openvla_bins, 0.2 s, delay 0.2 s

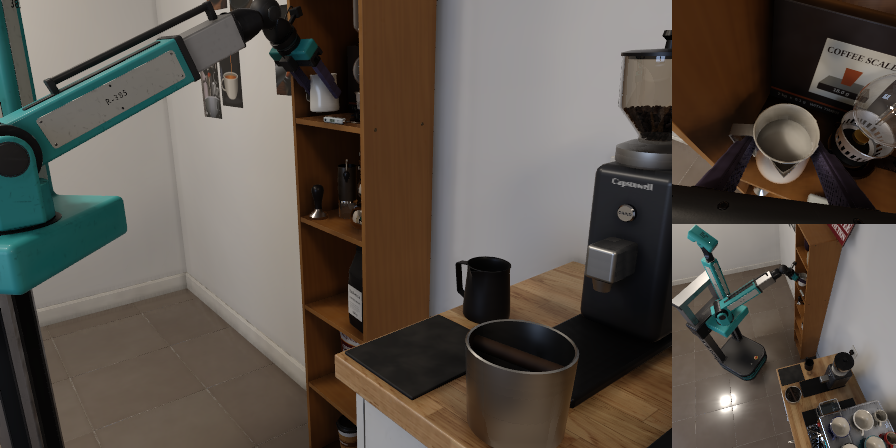R -32 -350 1472, 49 51 71, 75 18 -64, 75. Camera 1347, -3 -95 -30

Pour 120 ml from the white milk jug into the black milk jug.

120 130 120 128 128 128 130
